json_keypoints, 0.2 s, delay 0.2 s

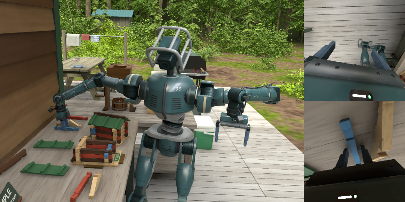R 45 -695 20, -5 20 -98, -98 -22 1, 37. L 362 357 238, 0 0 -100, 0 -100 0, 110. Base. Camera 1470 300 722, -92 -26 -29, -28 96 4
{"right": {"points": [50.7, -719.4, 137.2, 72.5, -689.3, 19.6, 16.7, -701.7, 20.0]}, "left": {"points": [361.8, 357.9, 358.0, 362.1, 292.5, 238.2, 362.1, 422.5, 237.7]}, "base": [0.0, 0.0, 0.000]}

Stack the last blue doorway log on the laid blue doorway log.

{"right": {"points": [50.9, -719.4, 137.0, 54.5, -693.3, 19.5, 34.8, -697.7, 19.7]}, "left": {"points": [362.0, 357.8, 357.9, 362.3, 292.4, 238.1, 362.3, 422.4, 237.6]}}
